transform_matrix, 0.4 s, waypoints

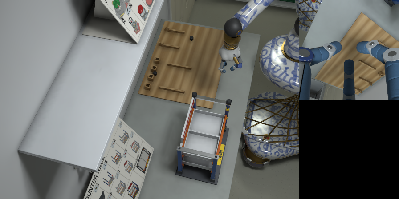R 370 270 303, 1 1 -100, 100 8 1, 28, tips 0 -22 147, 19 11 147, -19 11 146. Base. Camera 307 1340 1684, 21 -50 -84, -96 -28 -8
matrix: -0.075 0.997 0.006 0.370 0.997 0.075 0.013 0.270 0.013 0.007 -1.000 0.303; gripper: 0.028; thumb: 0.000 -0.022 0.147; index: 0.019 0.011 0.147; middle: -0.019 0.011 0.146
base: 0.000 0.000 0.000

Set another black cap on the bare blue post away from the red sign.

matrix: -0.060 0.998 0.008 0.453 0.998 0.060 0.010 0.140 0.009 0.009 -1.000 0.244; thumb: 0.000 -0.021 0.147; index: 0.018 0.011 0.146; middle: -0.019 0.011 0.147
